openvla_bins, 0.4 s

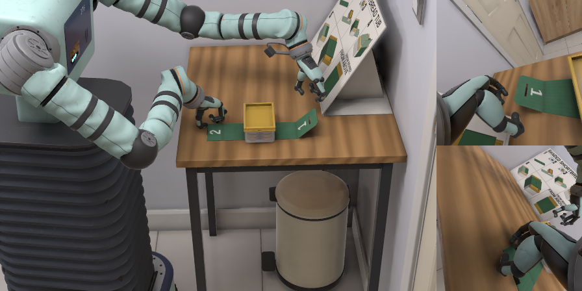R -18 -54 1927, 6 81 58, 88 -33 36, 13, tips 14 21 90, 14 58 91, 5 37 62. L 244 -125 1881, -2 85 53, -69 -39 61, 25, tips 13 -13 91, 13 -65 92, 5 -37 63. Base. Camera 1868, -5 -81 -58

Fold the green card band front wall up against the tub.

128 128 128 128 128 128 50 128 128 128 128 128 129 128 128 128 130 141 138 127 139 140 121 127 136 133 127 119 134 128 128 128 128 128 128
